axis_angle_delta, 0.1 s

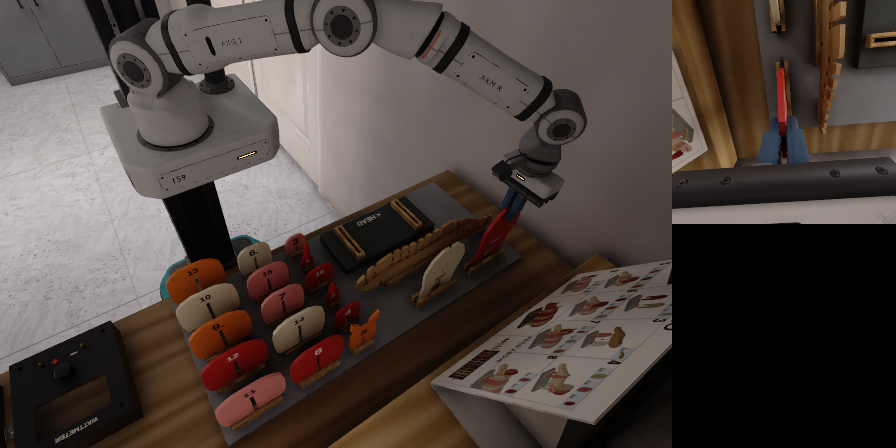R 609 496 943, 0 0 -100, -100 1 0, 6. Base. Camera 853 -107 1495, -55 38 -74, 55 84 3

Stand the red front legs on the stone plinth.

position: -0.1 0.0 3.1; rotation: -0.01 0.01 1.00 2.3; gripper: 0.0
base: 0.0 0.0 0.0
